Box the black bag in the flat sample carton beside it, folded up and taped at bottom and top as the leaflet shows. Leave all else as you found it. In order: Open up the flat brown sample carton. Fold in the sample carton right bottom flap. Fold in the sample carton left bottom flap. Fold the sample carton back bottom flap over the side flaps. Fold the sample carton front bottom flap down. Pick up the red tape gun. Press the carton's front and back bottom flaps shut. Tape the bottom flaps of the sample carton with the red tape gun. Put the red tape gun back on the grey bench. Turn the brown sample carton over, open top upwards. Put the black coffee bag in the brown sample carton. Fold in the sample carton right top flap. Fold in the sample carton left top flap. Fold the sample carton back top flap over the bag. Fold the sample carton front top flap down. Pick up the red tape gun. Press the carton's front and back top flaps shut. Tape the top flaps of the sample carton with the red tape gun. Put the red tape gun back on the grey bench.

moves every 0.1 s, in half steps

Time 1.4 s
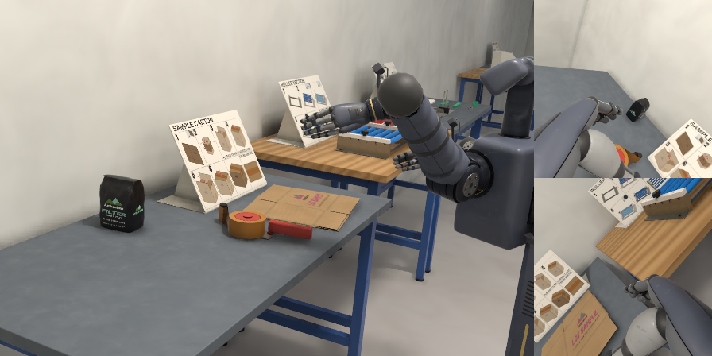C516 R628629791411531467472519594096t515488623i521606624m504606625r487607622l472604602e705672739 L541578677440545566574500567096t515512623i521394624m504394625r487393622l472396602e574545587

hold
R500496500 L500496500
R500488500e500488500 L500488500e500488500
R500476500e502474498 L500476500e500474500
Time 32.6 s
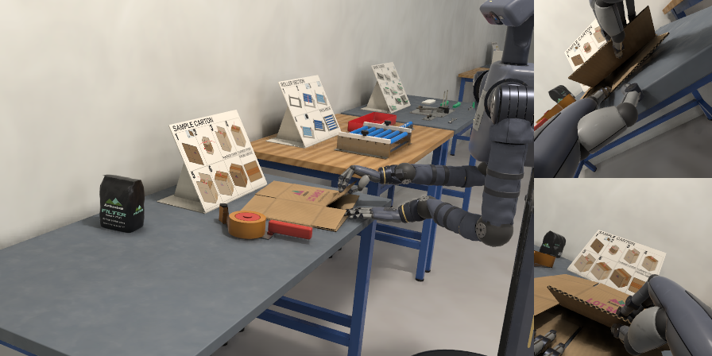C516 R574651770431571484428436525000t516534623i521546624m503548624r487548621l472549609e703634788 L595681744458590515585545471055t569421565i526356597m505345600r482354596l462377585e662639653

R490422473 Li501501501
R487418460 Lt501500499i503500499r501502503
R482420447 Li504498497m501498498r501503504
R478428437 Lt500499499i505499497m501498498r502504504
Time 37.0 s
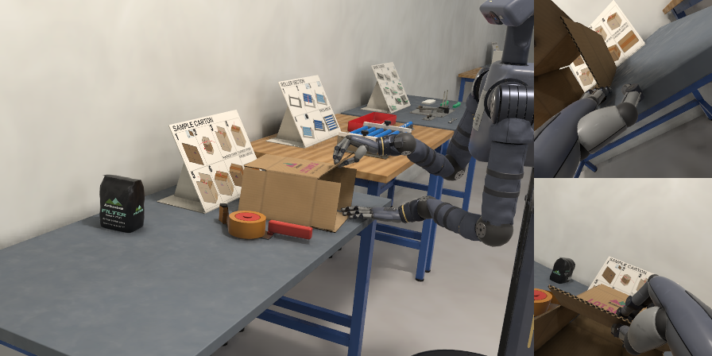C516 R564621742431571484428436525000t516534623i521546624m504547624r487548621l472549609e671633794 L595681744458589515584545470056t569421565i526358598m505342595r486354595l462377585e662639653

Li498502503r498498497
Lt501499499i499501501r496502503
Li500500499r496503505
L502504500t501500499i501499498
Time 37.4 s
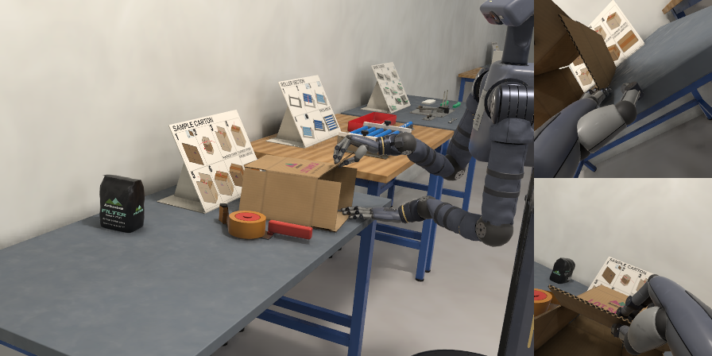C516 R564621742431571484428436525000t516534623i521546624m504547624r487548621l472549609e671633794 L595681744458590515585544470055t570420564i526358598m505342595r483352593l462377585e662639653

R504502499 L506504499i502498497r498506507 B502500500
R510500498 L510502498t500501501i502498497r498508509 B505500500
R514500497 L514502497t500500499i501499499r498511511 B507500500
R518500498 L518502496t500500501i500500501r498512512 B509500500
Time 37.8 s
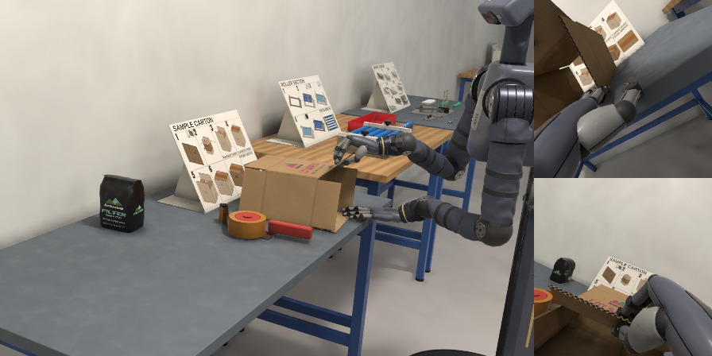C516 R564621742431571484428436525000t516534623i521546624m504547624r487548621l472549609e671633794 L595681744458590515584544470057t570421564i528355595m505342595r482355597l462377585e661639652

R522500497 L523504495t499501502i499501502r499512511 B511500499
R524500497 L527506494 B512500499
R526498496 L529508494t499501502r500508508 B513500499
R527498494 L531508493r502506507 B515500500
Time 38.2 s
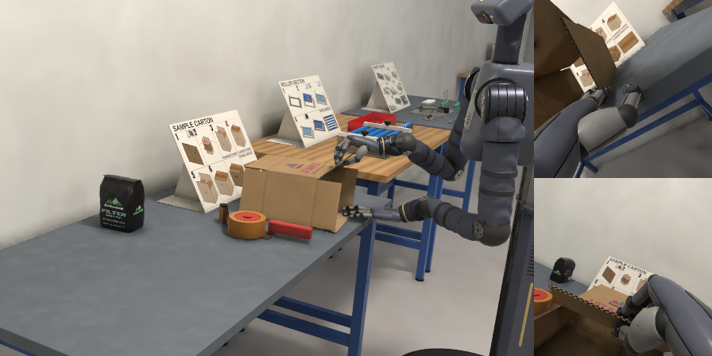C516 R565621742431571484428436525000t516534623i521546624m504547624r487548621l472549609e671634795 L595681744457589515584545470057t569421566i527356597m505342595r481357599l462377585e660639652

R529498492 L533508491r503504505e514500489 B515500500
R529500494 L533508491t501500500r503504505e514500487 B515500500
R529500494 L533506493t500500499r503504504 B515500499
R529500494i497476486r501498500e519498504 L531506493r502503502 B515500500
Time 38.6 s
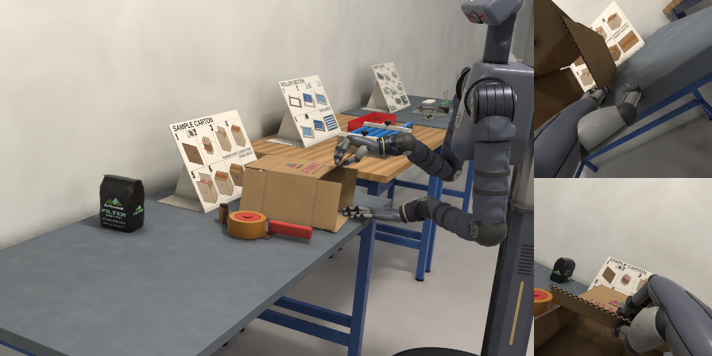C516 R564621742431571484428436525000t516534623i521546624m504547624r487548621l472549609e669634795 L595681743458589515584545470057t569421566i527356597m505342595r483355598l462377585e657639651

R527500494 L529506494t500500499r500499499 B514500500
R523500495 L526506496t501499499i499501500r499500499 B513500500
R522500495 L524504497t501499499r498502501 B511500500
R520500496 L520502496t501499499i499500500r497501500 B509500500
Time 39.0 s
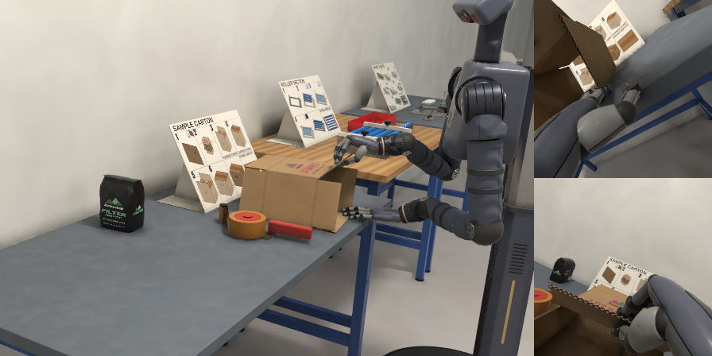C516 R564621742431571485428436525000t516534623i521546624m504547624r488548622l472549609e668634797 L595682743458590515585544470055t570420564i527357597m505342595r483353595l462377585e654638650

R516500499 L516502497i500499500r497504504 B507500500
R510498500 L512502497t500500499i500501503r497505506 B505500500
R506498499 L508500498i500501501r499506508 B503500501
Lt500501501r500505507
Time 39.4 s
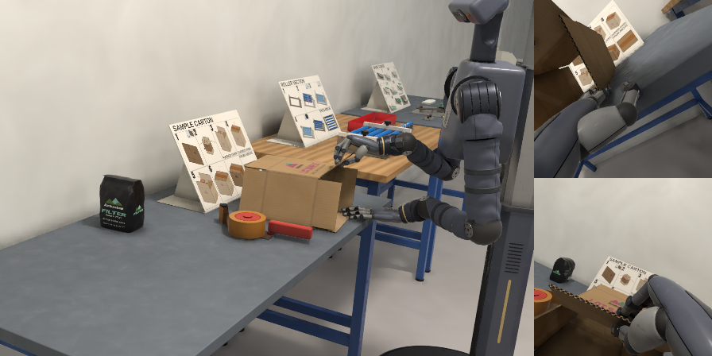C516 R564621742431571485428436525000t516534623i521546624m504547624r488548622l472549609e668634797 L595681744458590515585544470055t570420563i526357598m505342595r481354596l462377585e653638650

Lt499501503i501499498r502505507
Lt499502503i501499499r503506507
L500504500r504507508
Lt500500501r503502502
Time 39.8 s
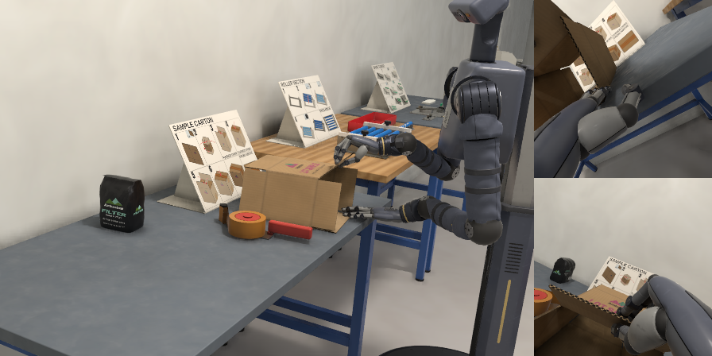C516 R564621742431571485428436525000t516534623i521546624m504547624r488548622l472549609e668634797 L595681743458589515584545470057t569422566i527356596m505342595r483355598l462377585e654638650

Lt500499500r503499498
Lt500499499r502496494
Lr500497494
Lt500500499i499501501r498500499
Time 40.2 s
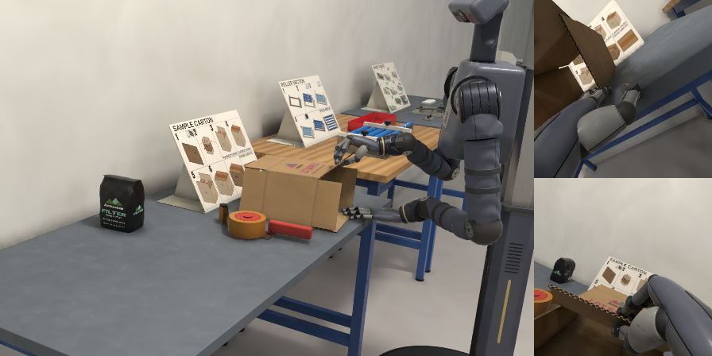C516 R564621742431571484428436525000t516534623i521546624m504547624r488548622l472549609e667634797 L595682743459590515585544470056t569420564i527356596m505342595r484352592l462377585e654638650

Lt500500499r498503503
L500500500500500500500r498503505
R500498500 Lr499505507e478502494
Li499501501r498505507e446506489
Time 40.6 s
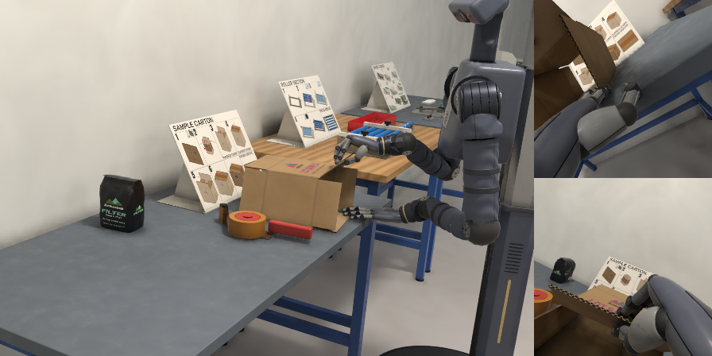C516 R564621742431571484428436525000t516534623i521546624m504547624r488548622l472549609e667634797 L595681743458590515585544470056t569420563i527357597m505342595r482354595l462377585e652638650

Lt500501502i499500500r498505507e428506489
Lt500501503i500500499r498506507e425502494
Lt500501503r499507508e426498498
L500502500t500500501i501500500r500507507e427496502
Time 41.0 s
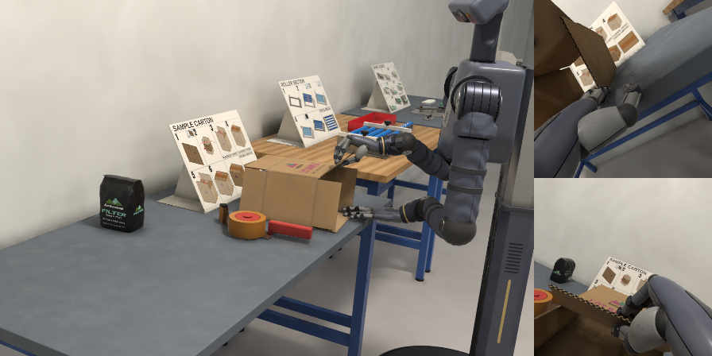C516 R564621742431571484428436525000t516534623i521546624m504547624r488548622l472549609e667634797 L595681743457589515584545471056t569421566i526357597m505342595r481355598l462377585e636638648

L500502500r500504504e429494505
L502488500t500500499r501501500e454494504
L507470496e485496497
L536464478r502499497e514498479
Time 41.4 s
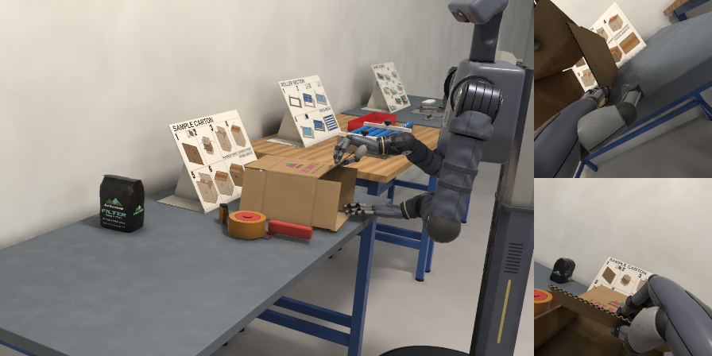C516 R564620742431571484428436525000t516534623i521546624m504547624r488548622l472549609e667634797 L597677742458590515585544470056t569421565i527357597m505342595r482357599l462377585e626637648

L564466455t500501501i499499499r501498498e528498457
L548470430500506498500r500499499
L514470415497514497500r499499500
L497470409497518495500
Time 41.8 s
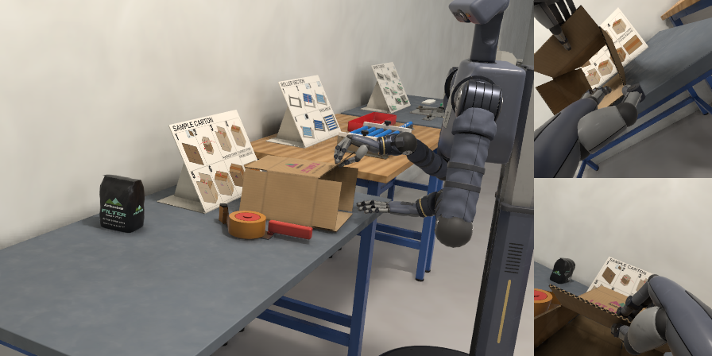C516 R564620742431571484428436525000t516534623i521546624m504547624r488548622l472549609e667634797 L605670726462591516583542464058t569422566i526356596m505342595r483355597l462377585e628634633

L494468407499518494500e468444390
L491464410499516496500e465434393
L485462413498516498500e468424399
L472458420498516498500e467412405
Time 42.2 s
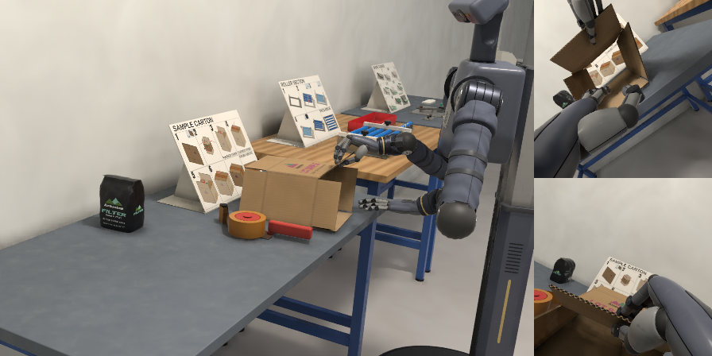C516 R564621742431571484428436525000t516534623i521546624m504547624r488548622l472549609e667634797 L602662706466592520579539453058t569422566i526356596m505342595r482355597l462377585e621620609

L460454427500516498500e466400411
L456450428500516498500e474388416
L456450428500516500500e485378421
L456450430500518500500
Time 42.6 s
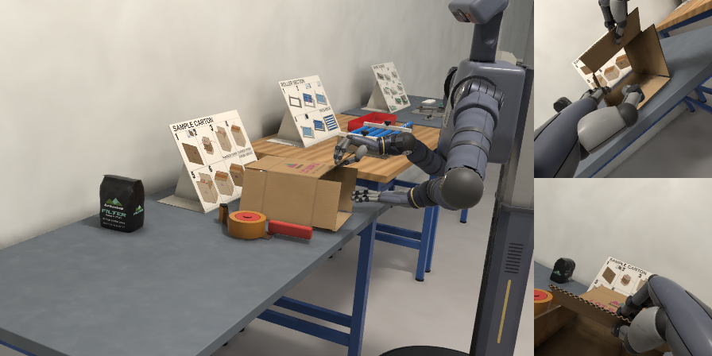C516 R564621742431571484428436525000t516534623i521546624m504547624r488548622l472549609e667634797 L592651691470592524572538443058t569422566i526356596m505342595r482355597l462377585e615595590

R500496500 L454450428500518500500
R489462504496496491500 L454452428500516500500
R477420509494490481500 L456450428500516500500
R471402508494486475500e366486506 L456448430500516498500
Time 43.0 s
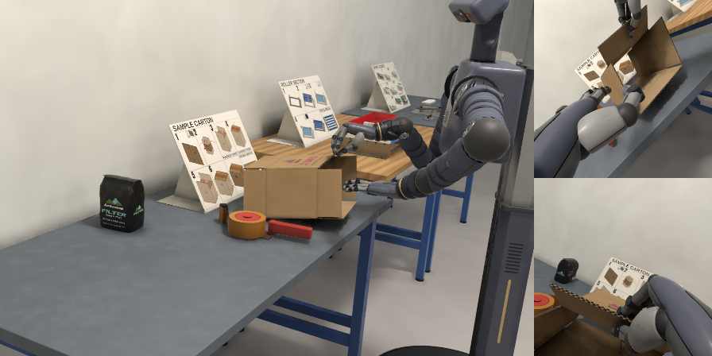C516 R561609743439576479421443524000t516534623i521546624m504547624r488548622l472549609e658634797 L582639675473592527564538434058t569422566i526356596m505342595r482355597l462377585e620565579

R471402508494484475500e353472501 L454448430500516498500
R473410508495482477500e365462499 L448444440498518498500
R475422509495480478500i497475485 L442438451495518497500
R476444513500476482500 L437436456495518497500
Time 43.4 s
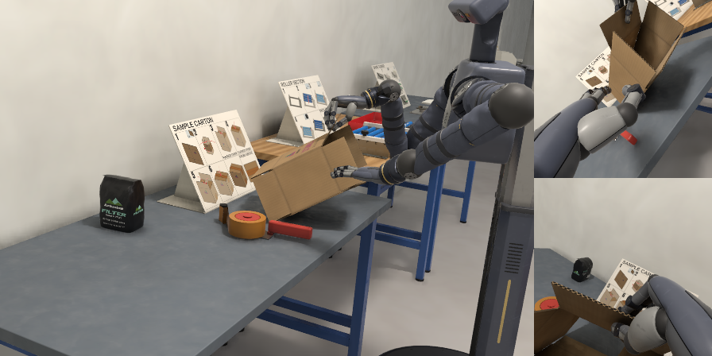C516 R556591745456585469410458513000t516535623i521546624m504547624r488548622l472549609e629626798 L570627662479594528556535424058t569422566i526356596m505342595r482355597l462377585e631546577

R475464518503470485500 L436436459495518497500
R476472520501466487500 L436432459495518497500
R474474520502466489500 L436432459495518497500
R474476520502468489500 L436434461495518497500
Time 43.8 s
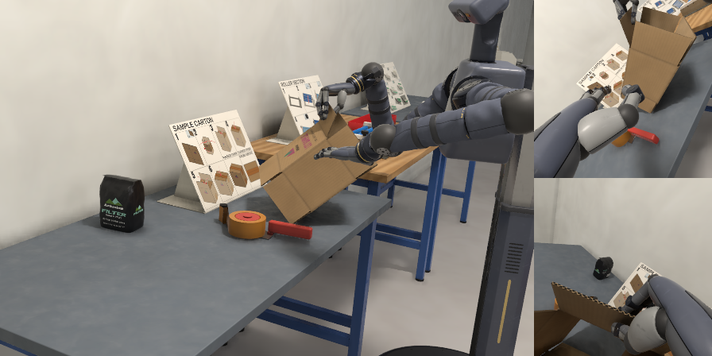C516 R551586749474589463406467489000t516535623i521546624m504547624r488548622l472549609e619617804 L556612653485595527545531416058t569422566i526356596m505342595r482355597l462377585e635548577

R474476520502468489500 L437434463495518495500
R473474518502468489500 L436440479495518497500
R473474518502468489500 L435444502495516497500
R474476520502466489500t504535481i497474484 L433450529495514497500
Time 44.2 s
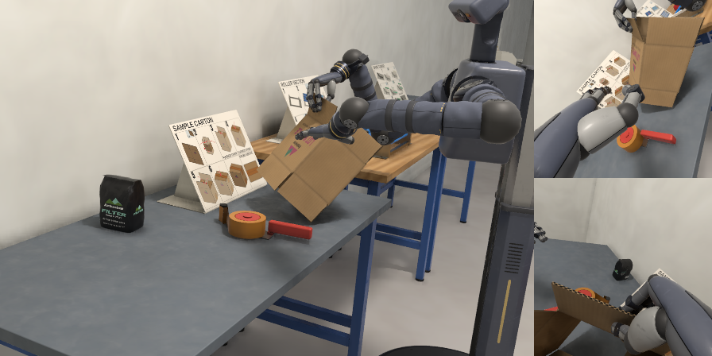C516 R546580753491591460409476465000t516535623i521547624m504547624r488548622l472549609e611608808 L542599650491596525534527410058t569422566i526356596m505342595r482355597l462377585e624554578

R474476520502466489500 L433454551496514499500
R474476520502468489500 L431456560494514499500
R475476518502468489500 L431456560494514499500
R479480517504468489500 L433454560496514501500
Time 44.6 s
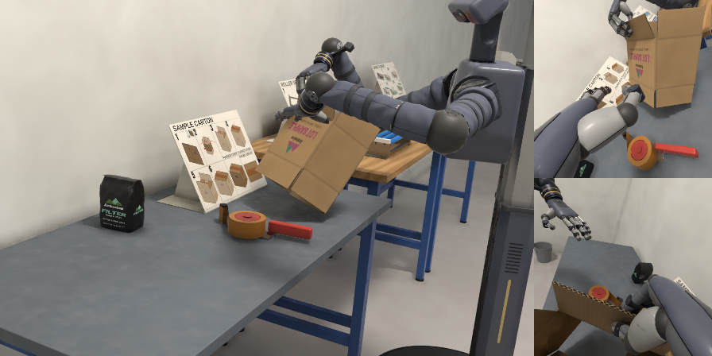C516 R541575757509592461420484442000t516535623i521547625m504547624r488548622l472549609e603597809 L527589663494597522524523406058t569422566i526356596m505342595r482355597l462377585e601563586

R485486516506468490500e472450504 L433454558496512501500
R495496513507468492500e483454514 L433454558496512499500
R503504514507468494500e489458517 L433454560494514499500
R505508513507468494500t504534482i497473483e491460514 L434456561494514501500
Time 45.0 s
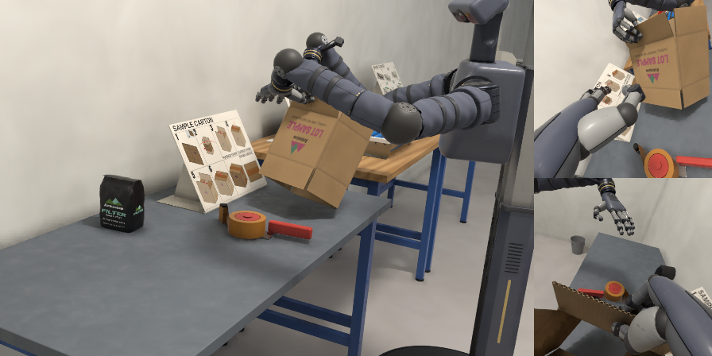C516 R540575760523593471436492423000t516535623i521547625m504547624r488548622l472549609e598587811 L512579676497598519514519403058t569422566i526356596m505342595r482355597l462377585e579563603

R505508513507468494500e488458511 L437458557496512501500
R504508511509468492500e490458508 L461472535498508500500
R504508509509470494500e488462503
R504514501505480497500e495478503
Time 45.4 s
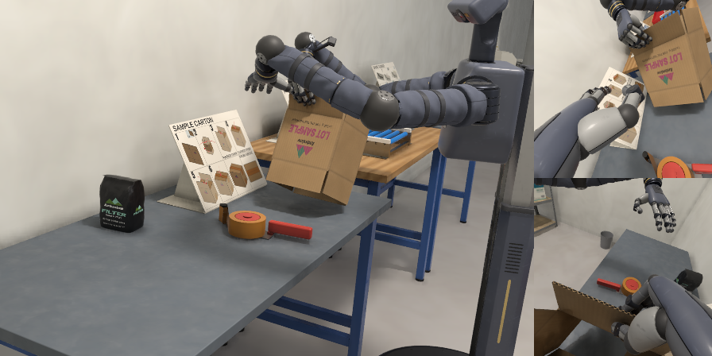C516 R541578763533593483455499410000t516535623i521547624m504547624r488548622l472549609e596578812 L505574683499598518509518402058t569422566i526356596m505342595r482355597l462377585e569559616

R500520492e501496504 L501500496
R498524492e502506502 L500500500
R494524491
R483518469503500497500
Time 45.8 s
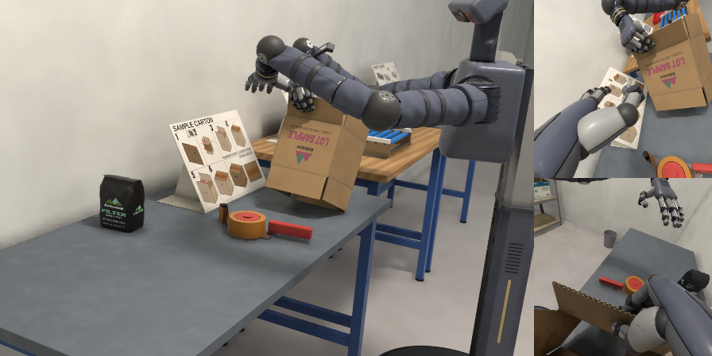C516 R540583761534593484457500410000t516535623i521547624m504547624r488548622l472549609e596579813 L505574683498598518510518402058t569422566i526356596m505342595r482355597l462377585e570559616

R473512440507500496500
R467512425509500496500 L501500496500500500500
R467514425509500496500
R468520429509500496500e471470451
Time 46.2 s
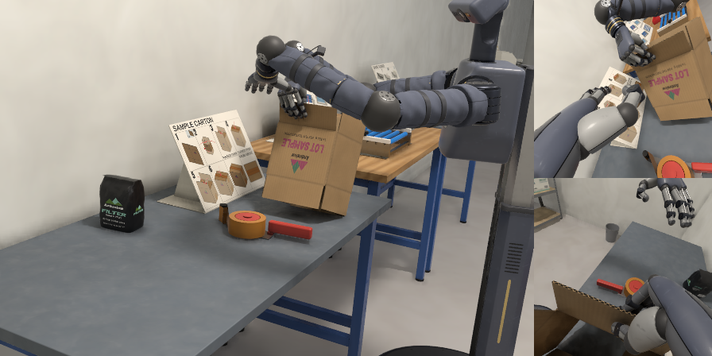C516 R533586745538592490457508410000t516535623i521547624m504547624r488548622l472549609e589576801 L505574682498598518510518402058t569422566i526356596m505342595r482355597l462377585e570559616

R469524433511502496500e471464449
R471528441511502496500e478476443 L500498502
R474532446510500498500e484488444
R478532456508500498500e487492452
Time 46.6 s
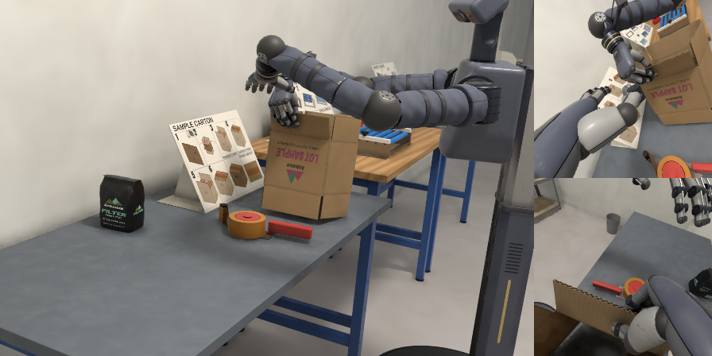C516 R527592732541591497458516411000t516536623i521547625m504547624r488548622l472549609e583569789 L505574682498598518510518402058t569422566i526356596m505342595r482355597l462377585e570559616

R485528468508500498500t503534483i497472482e492492463
R493520487
hold
R500502502500502500500
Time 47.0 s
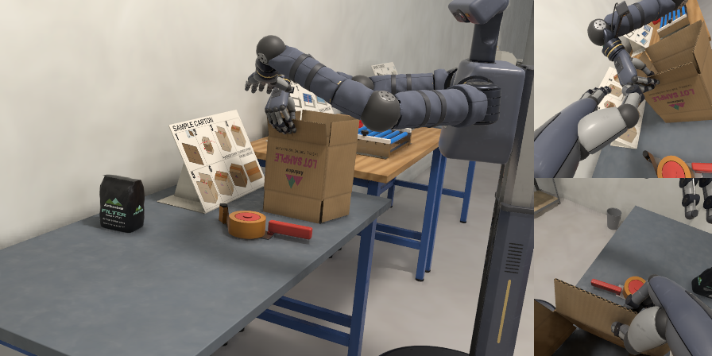C516 R525595729541591500457519412000t516536623i521547625m504547624r488548622l472549609e582568783 L505574682498598518510518402058t569422566i526356596m505342595r482355597l462377585e570559616

hold
hold
Rt502528488i497476487m501493496 Lt504505506i499512512m499517517r503518516l504506507
Rt500511497i499491496m500497499r500499500 Lt507520523i495555529m499563531r505550524l511527522
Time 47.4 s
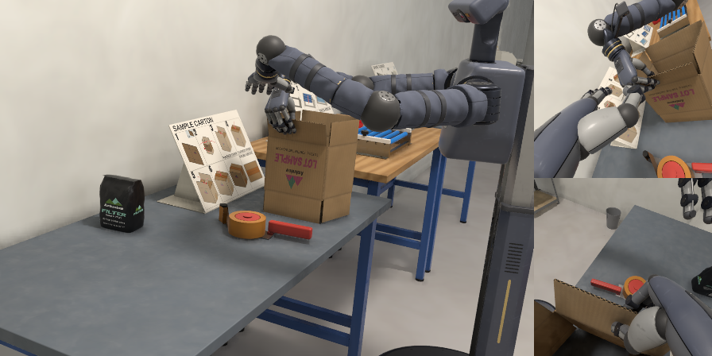C516 R525595729542591500457519412000t516535623i521548625m505548624r488548622l472549609e582568783 L505574682498598518510518402053t571424569i526362603m504351604r484363606l464380588e570559616

Rt500499500i500501500m500501500r500501500l500501500 Lt497538540i495554527
Rt500498500i500502500m499502500r500502500l500502500 Lt473552547
Rt500497500i500503500m500503500r500504500l500504500 Lt440555537m500514501r501514501
Rt500496500i500504500m500504500r500505500l500505500 Lt447537520i500501500m501500500l501503502
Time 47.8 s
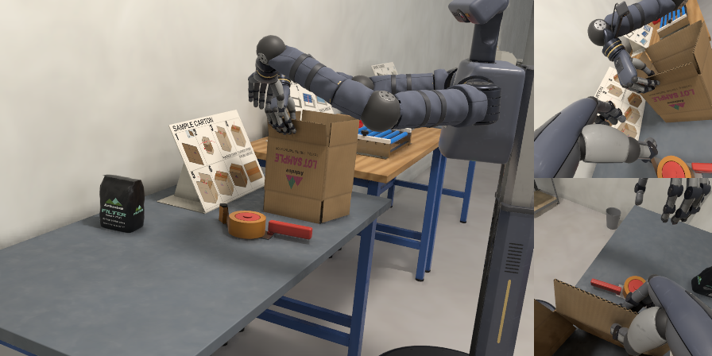C516 R525595729542591500457519412003t516532623i521551625m504550625r488551622l472552609e582568783 L505574682498598518510518402059t537483623i521411625m504405626r487407621l472406607e570559616

Rt499489500i500516500m500516500r500521501l500517500 Lt466513506i500502500m500498500r500505500l501503502
Rt499482501i500523500m500522501r500522501l500522500 Lt488511500i500501500m500502500r500503500l501500500
Rt499477501i500524500m500523500r500523500l500526501 Lt497507500m500504500l500501501
Rt500485501i500520500m500517500l499518500 Lt499504500l501502501
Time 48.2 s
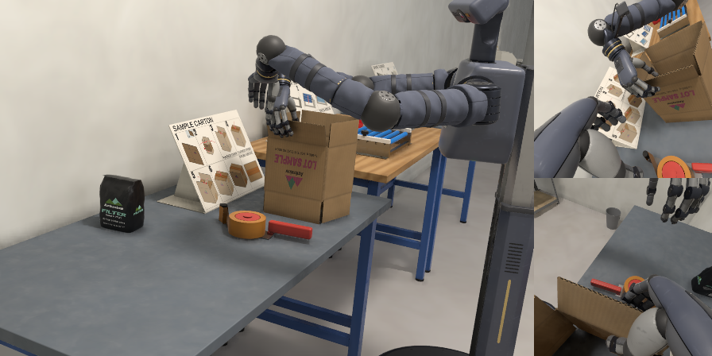C516 R525595729541591500457519412046t515513624i521575625m504573625r488575623l472578610e582568783 L505574682498598518510518402072t515497625i521412625m504407626r488411621l472407608e570559616

Rt500494500m500512500r500510499l501512499 Lm500505500
Rr500507499l501505499 Lt500497500m500505500
Lt500498500i500502500m500501500
Lt500482499i500510500m500504500
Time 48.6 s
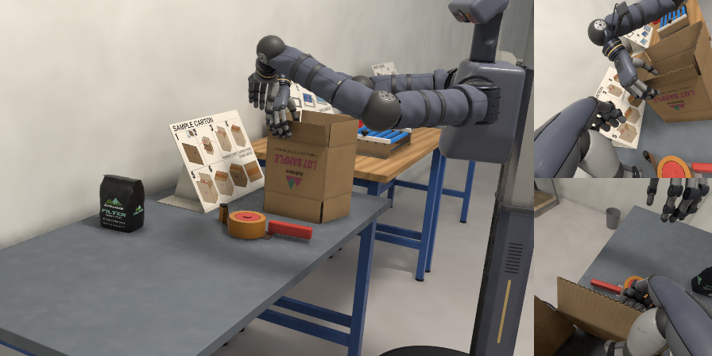C516 R525595729541591500457519412057t515510624i521583625m504582625r487583622l473585609e582568783 L505574682498598518510518402067t515494625i521413625m504411626r488411621l473410609e570559616

Lt500499500i500502500m500501500
Lt500503500i500497500
Lt500509500
hold
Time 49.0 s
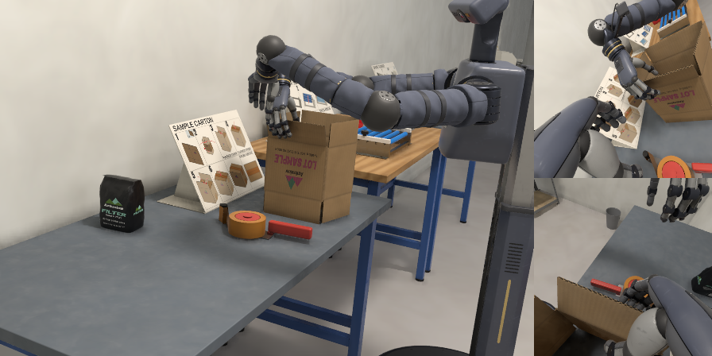C516 R525595729541591500457519412057t515510624i521583625m504582625r487583622l473585609e582568783 L505574682498598518510518402066t515493625i521413625m504412626r488411621l473410609e570559616

hold
R500466500 L503498497
R500432500 L505496497
R502418500 L507494494
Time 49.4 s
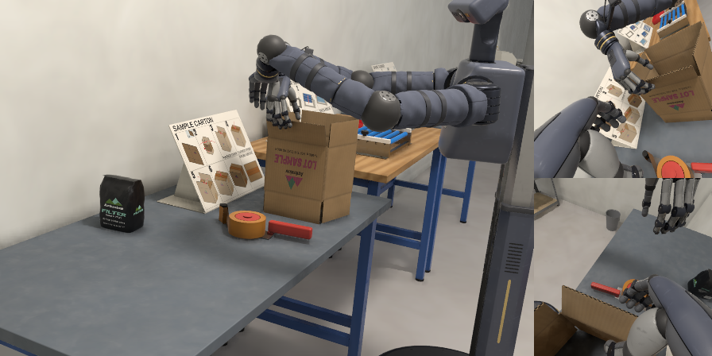C516 R525586729541591499457519412057t515510624i521583625m504582625r487583622l473585609e581564782 L505574682498598518510518402066t515494625i521412625m504412626r488411621l473410609e570559615

R504424499500500502500 L507494494
R514448497500510508500 L505494497
R528476496501524516500 L505494497
R534490499500528520500 L508494498
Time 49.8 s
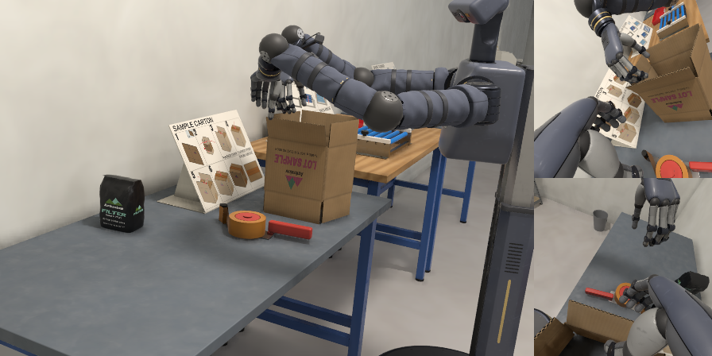C516 R529576728533594496445516418057t515510624i521583625m504582625r487583622l473585609e582562788 L507573680498598518510518402066t515494625i521412625m504412626r488411621l473410609e571559614

R536490496500528520500 L508494498
R535488492500528520500 L507494494
R534488488500528520500e518512545 L507494492
R535490490500528520500 L505494495
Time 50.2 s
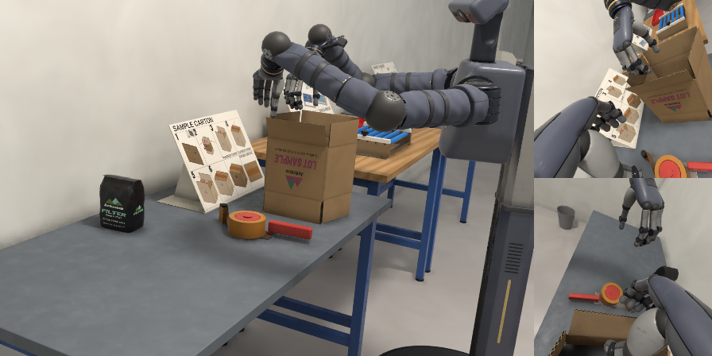C516 R536574726515598491427505432057t515510624i521583625m504582625r487583622l473585609e587567800 L508571679498598518510518402066t515494625i521412625m504412626r488411621l473410609e571558613

R535488492500528520500 L505494497
R536488494500528520500 L507494496
R535490492500528520500 L507496496
R535490490500528520500 L505496495
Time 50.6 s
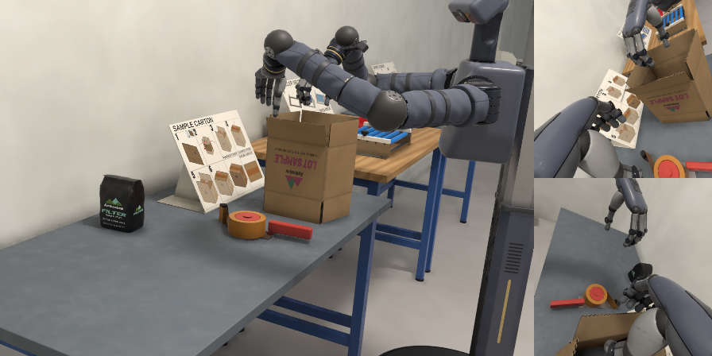C516 R543571725497599490414492449057t515510624i521583625m504582625r487583622l473585609e589568805 L510570679498598518510518402066t515494625i521412625m504412626r488411621l473410609e572558612

R533490491502528520500 L505496495
R533490491502528520500 L507494494
R533490491500526518500 L505494497
R521492493500516510500 L503496497
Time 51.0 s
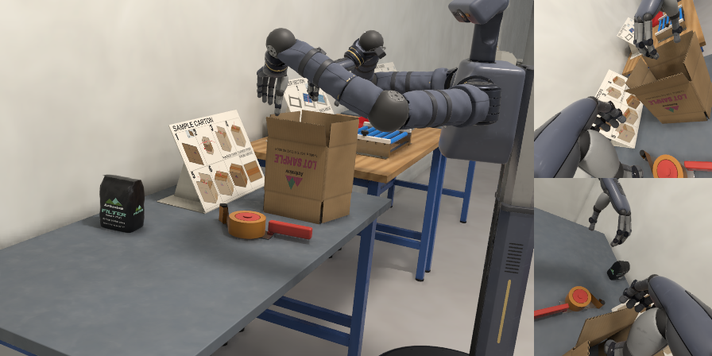C516 R549569723481598493408479467057t515510624i521583625m504582625r487583622l473585609e589566805 L511569678498598518510518402066t515494625i521412625m504412626r488411621l473410609e573558611

hold
hold
R498502502500500500500
L500500502
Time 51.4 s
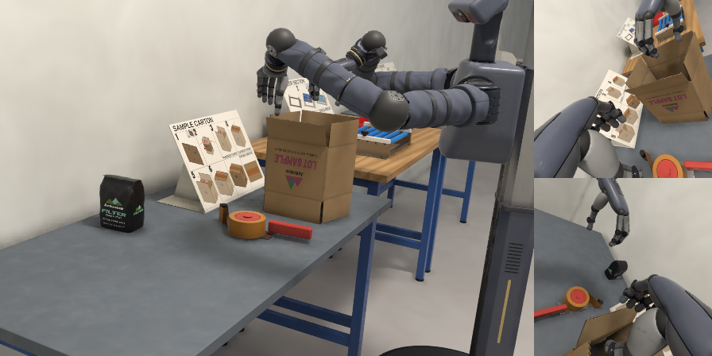C516 R549569723480598493407479468057t515510624i521583625m504582625r487583622l473585609e589566805 L511569678498598518510518402066t515494625i521412625m504412626r488411621l473410609e573558610

hold
hold
hold
B500500496
B502500483
